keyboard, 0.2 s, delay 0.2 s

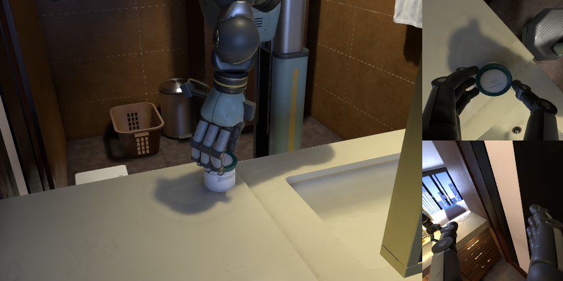R -398 125 1231, -33 7 -94, -91 24 34, 126, tips 0 -75 145, 23 74 147, 0 74 147, -23 74 147. L 5 391 695, -13 99 9, 54 0 84, 67, tips 0 45 145, 23 -33 147, 0 -40 147, -23 -32 146. Camera 459, -1 46 89, 100 3 0

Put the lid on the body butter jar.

L> f2 k2 l2 x15
